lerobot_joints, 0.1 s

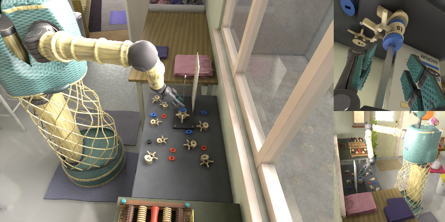R joints 102 34 31 113 19 49 -54, 744 -221 163, 64 -2 -77, 4 100 0, 53. Torso joints 814. Base. Camera 462 -1223 1171, 13 68 -72, 98 -19 0
{"j1.pos": 102.0, "j2.pos": 33.8, "j3.pos": 31.1, "j4.pos": 112.7, "j5.pos": 19.3, "j6.pos": 49.0, "j7.pos": -54.5, "grip.pos": 47, "t1.pos": 813.5, "forward.pos": 0.0, "left.pos": 0.0, "turn_left.pos": 0.0}

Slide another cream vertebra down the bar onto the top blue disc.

{"j1.pos": 104.7, "j2.pos": 35.3, "j3.pos": 30.8, "j4.pos": 117.1, "j5.pos": 20.3, "j6.pos": 51.0, "j7.pos": -55.2, "grip.pos": 47, "t1.pos": 813.2, "forward.pos": 0.1, "left.pos": 0.0, "turn_left.pos": 0.0}
